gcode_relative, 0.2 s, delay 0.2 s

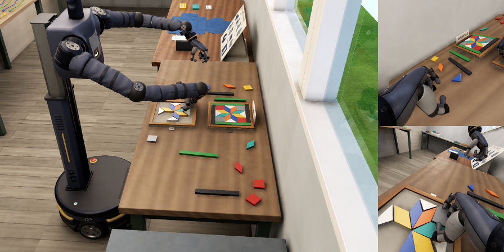R 557 -25 20, -37 4 -93, 0 100 4, 24, tips 17 20 106, 16 74 108, 6 44 65, -10 42 58, -22 41 53. L 621 302 113, -5 -33 -94, -96 26 -4, 19, tips 17 -23 106, 17 -70 108, 6 -44 74, -10 -40 66, -22 -39 59. Base. Camera 689 -1705 1095, -5 81 -58, 100 6 0

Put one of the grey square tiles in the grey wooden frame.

T1 G91 G1 X0.0 Y0.0 Z0.0 A0.0 B0.0 C0.0 S26.2
T1 M100 (thumb) -0.9 -3.0 0.0
T1 M100 (index) 0.1 4.0 0.0
T1 M100 (little) -0.4 -1.3 0.9
T2 G91 G1 X0.0 Y0.0 Z0.0 A0.0 B0.0 C0.0 S19.6
